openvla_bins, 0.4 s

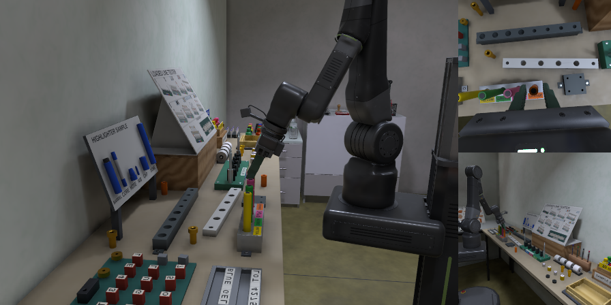R 61 57 1046, -41 87 27, 13 -23 96, 34. Base. Camera 437, 0 -97 -23

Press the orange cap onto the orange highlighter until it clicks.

131 97 117 124 136 95 78 128 128 128
